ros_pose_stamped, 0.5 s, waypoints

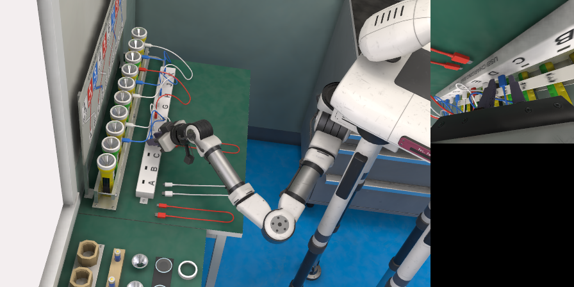R 727 237 833, 73 -2 -68, 3 100 0, 28. Base. Camera 24 1297 2285, 28 -60 -75, -84 -53 12
pose: {position: {x: 0.7272, y: 0.2367, z: 0.8335}, orientation: {x: 0.016, y: 0.917, z: -0.005, w: 0.400}}
gripper: {position: 0.0279}
base: {forward: 0.0000, left: 0.0000, turn_left: 0.000}

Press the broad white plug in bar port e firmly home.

pose: {position: {x: 0.7140, y: 0.2360, z: 0.8439}, orientation: {x: 0.016, y: 0.915, z: -0.004, w: 0.404}}
gripper: {position: 0.0299}
